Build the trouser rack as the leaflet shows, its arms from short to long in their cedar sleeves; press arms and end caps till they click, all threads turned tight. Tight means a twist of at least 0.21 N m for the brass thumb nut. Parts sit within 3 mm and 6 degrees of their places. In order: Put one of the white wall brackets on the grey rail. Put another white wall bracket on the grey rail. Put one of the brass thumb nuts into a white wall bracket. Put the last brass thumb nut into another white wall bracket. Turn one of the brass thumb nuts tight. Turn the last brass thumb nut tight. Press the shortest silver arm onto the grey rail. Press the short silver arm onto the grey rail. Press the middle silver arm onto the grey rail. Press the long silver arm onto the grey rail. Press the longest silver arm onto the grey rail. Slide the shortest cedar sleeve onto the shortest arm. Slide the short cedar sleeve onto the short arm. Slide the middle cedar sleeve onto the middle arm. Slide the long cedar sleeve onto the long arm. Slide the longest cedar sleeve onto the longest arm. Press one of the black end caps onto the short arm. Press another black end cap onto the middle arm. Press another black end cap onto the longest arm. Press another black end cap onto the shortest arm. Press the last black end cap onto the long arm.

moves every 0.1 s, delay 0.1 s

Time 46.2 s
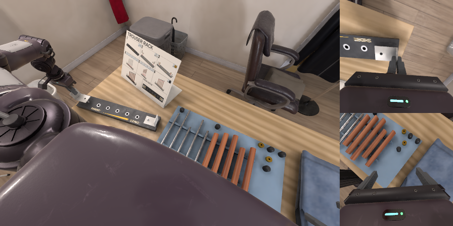C560 R621627236487587548597500526110e592534146 L360650366500600500404500530004e391551305 E531560

L502502498
L502503498
L502503498
L502504499
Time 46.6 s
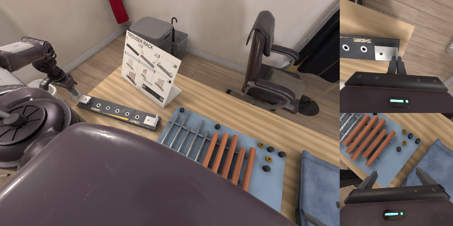C560 R621627236487587548597500526110e592534146 L361652366500600500404500530004e391551305 E531560

L501504499
L501504498
L501504499
L500502499
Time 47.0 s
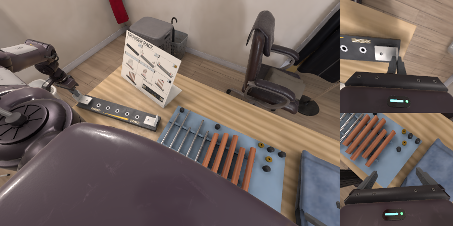C560 R621627236487587548597500526110e592534146 L361655366500600500404500530004e392551306 E531560

L500500499
hold
hold
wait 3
L501498498
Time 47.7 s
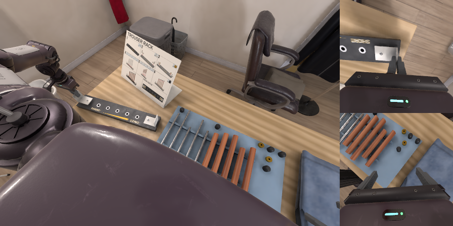C560 R621627236487587548597500526110e592534146 L361656366500600500404500530004e392551306 E531560

L502497498
hold
hold
hold
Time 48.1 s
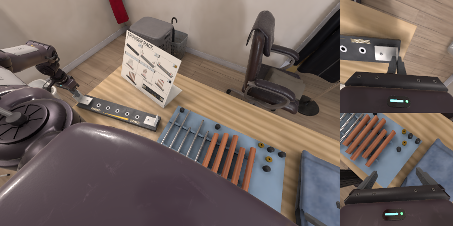C560 R621627236487587548597500526110e592534146 L361655366500600500404499529004e392551305 E531560

L502501499
L502504499
L502505498
L502505498
L502505499
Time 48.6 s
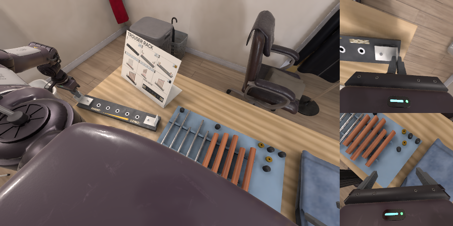C560 R621627236487587548597500526110e592534146 L361657366499600500404499529004e393552306 E531560

L502504499
hold
hold
hold
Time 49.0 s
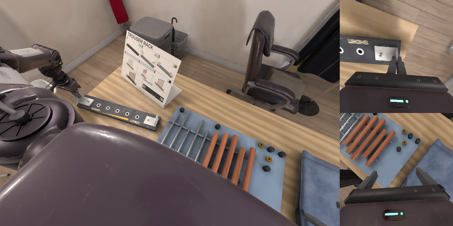C560 R621627236487587548597500526110e592534146 L361659366500600500404500529004e393552308 E531560

hold
L502500498500500500524
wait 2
L501499499
hold
